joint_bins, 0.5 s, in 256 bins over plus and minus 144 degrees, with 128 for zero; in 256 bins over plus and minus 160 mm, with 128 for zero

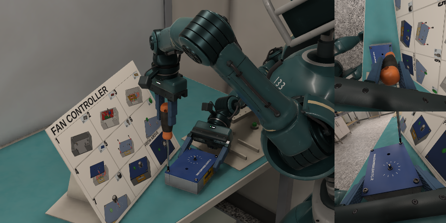R joints 34 59 -70 128 -101 20 -30, 334 -33 879, 22 89 -39, 97 -24 0, 100. L joints 142 12 -130 102 -40 66 117, 400 50 1059, 0 3 -100, 84 -54 -2, 33. Torso joints 373. Base. Camera 42 1240 1783, 25 -83 -49, -96 -27 -2

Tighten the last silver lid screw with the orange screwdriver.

128 128 128 128 128 128 128 209 121 134 137 129 118 133 86 0 127 128 128 128
